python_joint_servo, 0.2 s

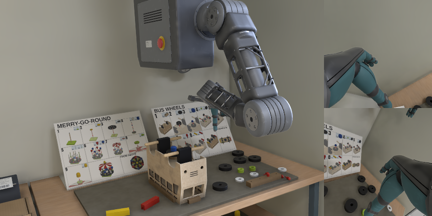R joints -5 39 -77 137 -41 -60 62, 212 27 258, 26 25 -93, 82 45 35, 71, tips 15 -12 123, 15 104 124, 6 44 74, -10 40 66. L joints 49 34 -27 125 40 -115 44, 495 190 552, 0 0 -100, -100 0 0, 96, tips 15 12 123, 21 -106 124, 4 -106 125, -13 -107 122. Torso joints 581. Base. Camera -603 -1075 589, 43 88 -19, 89 -45 -6
right.servo_j([-0.080, 0.684, -1.349, 2.397, -0.723, -1.047, 1.084])
right.gripper.move(0.071)
right.move_thumb(0.015, -0.012, 0.123)
right.move_index(0.015, 0.104, 0.124)
right.move_middle(0.006, 0.044, 0.074)
right.move_ring(-0.010, 0.040, 0.066)
left.servo_j([0.862, 0.594, -0.468, 2.188, 0.701, -2.008, 0.767])
left.gripper.move(0.096)
left.move_thumb(0.015, 0.012, 0.123)
left.move_index(0.021, -0.106, 0.124)
left.move_middle(0.004, -0.106, 0.125)
left.move_ring(-0.013, -0.107, 0.122)
torso.move(0.581)
base.move(0.000, 0.000, 0.000)

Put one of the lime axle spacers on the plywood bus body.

right.servo_j([-0.072, 0.692, -1.336, 2.379, -0.704, -1.024, 1.098])
right.gripper.move(0.057)
right.move_thumb(0.015, 0.004, 0.124)
right.move_index(0.015, 0.092, 0.125)
right.move_middle(0.006, 0.043, 0.074)
